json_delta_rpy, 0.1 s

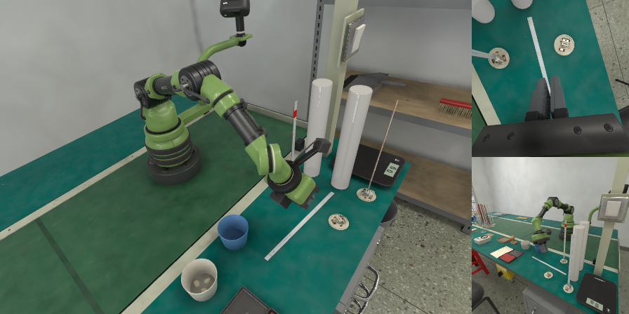R 453 39 857, 22 45 -86, 97 -19 14, 6. Camera 627 -333 1313, -55 55 -63, 75 65 -9

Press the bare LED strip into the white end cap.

{"arm": {"position": {"x": -0.4, "y": -4.5, "z": -6.9}, "rotation": {"roll": -3.6, "pitch": 1.4, "yaw": 0.0}, "grip": 0.20}}
